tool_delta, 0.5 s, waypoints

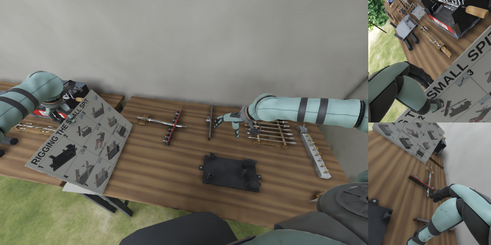R 183 495 401, 0 100 -1, -81 0 58, 81, tips 13 -10 103, 18 89 104, 3 90 105. L -490 466 427, 26 96 -2, 96 -26 -8, 31, tips 13 -16 104, 17 -59 105, 3 -59 105. Base. Camera 717, 0 74 67, 100 0 0

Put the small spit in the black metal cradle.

R500500500 L500500492500500500502t500499500i500498500m500498500 B500500500
